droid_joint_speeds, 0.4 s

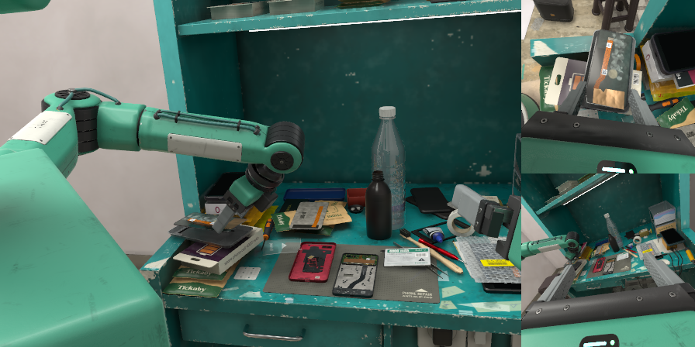R joints 42 40 -25 134 -114 51 24, 515 -75 309, 52 85 -13, 81 -53 -24, 110. L joints 102 66 -112 102 73 -114 -30, 497 538 100, -30 58 -76, 89 46 0, 68. Torso joints 493. Camera 96 -348 516, 45 83 -32, 86 -50 -9

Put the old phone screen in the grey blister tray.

[0.03, -0.01, 0.00, 0.00, 0.01, 0.02, 0.02, 0.00, 0.06, -0.03, -0.19, -0.02, 0.04, 0.14, 0.06, 0.47, -0.010]
